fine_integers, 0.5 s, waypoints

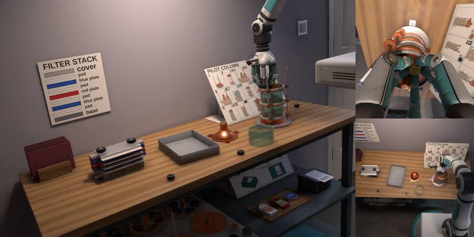R 561 43 189, 0 0 -100, 68 -73 0, 20, tips 0 -18 145, 17 -5 146, 10 15 145, -11 15 146, -17 -6 145. Base. Camera -537 1117 515, 84 -46 -28, -51 -85 -12
56135,4252,18929,29220,11467,31,1985,0,-1750,14545,1681,-530,14577,1039,1487,14532,-1082,1456,14557,-1701,-574,14543,0,0,0

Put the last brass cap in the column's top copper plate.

56113,4267,20762,29233,11449,14,4801,0,-3237,14633,3107,-978,14623,1915,2677,14574,-2062,2766,14627,-3321,-1112,14616,1,7,-1
